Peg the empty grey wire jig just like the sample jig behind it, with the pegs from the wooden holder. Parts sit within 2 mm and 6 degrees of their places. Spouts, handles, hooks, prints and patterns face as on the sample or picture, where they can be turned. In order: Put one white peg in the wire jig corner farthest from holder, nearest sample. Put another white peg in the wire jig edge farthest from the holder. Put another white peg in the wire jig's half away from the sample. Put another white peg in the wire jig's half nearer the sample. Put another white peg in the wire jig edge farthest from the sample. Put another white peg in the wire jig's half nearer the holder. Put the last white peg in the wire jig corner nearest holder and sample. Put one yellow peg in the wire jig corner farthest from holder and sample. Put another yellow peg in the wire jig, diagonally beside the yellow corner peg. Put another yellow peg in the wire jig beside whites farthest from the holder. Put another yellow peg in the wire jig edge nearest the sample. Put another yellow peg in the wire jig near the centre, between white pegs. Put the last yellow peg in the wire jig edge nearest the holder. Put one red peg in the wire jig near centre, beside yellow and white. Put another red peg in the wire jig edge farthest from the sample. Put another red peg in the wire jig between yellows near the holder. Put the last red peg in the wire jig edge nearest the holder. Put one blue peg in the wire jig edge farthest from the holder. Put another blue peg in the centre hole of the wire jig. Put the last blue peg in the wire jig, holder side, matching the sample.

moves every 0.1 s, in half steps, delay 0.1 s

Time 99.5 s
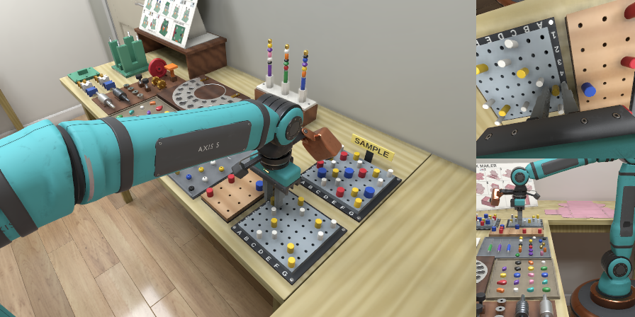C540 R513642373500600500433500574023

R500462500
R499460510
R498464523
R498472547
R498480571
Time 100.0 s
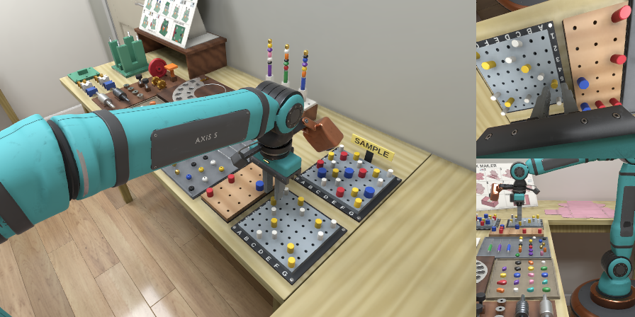C540 R513635375500600500433500574023

R497488592
R496494605
R495496604
R496498596
R496506575
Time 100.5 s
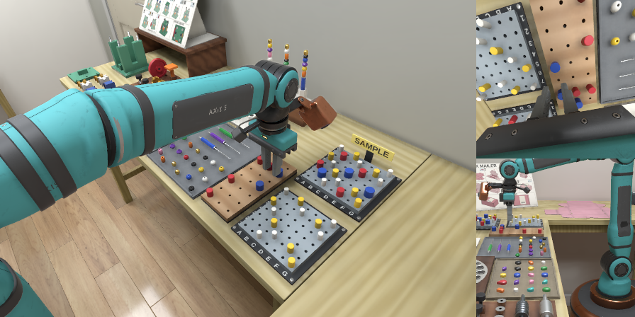C540 R513633393500600500433500574023

R498516555
R498528531
R499534513
R499534501
R500528497
